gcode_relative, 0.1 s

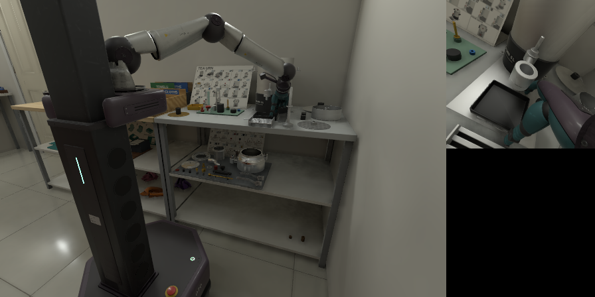R 601 -404 816, -1 21 -98, 100 3 0, 96, tips 15 -12 123, 24 105 124, 6 106 125, -10 40 66, -21 39 59. Base. Camera -484 -578 1044, 86 36 -37, 38 -92 -2

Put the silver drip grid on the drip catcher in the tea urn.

G91 G1 X0.1 Y-0.1 Z2.9
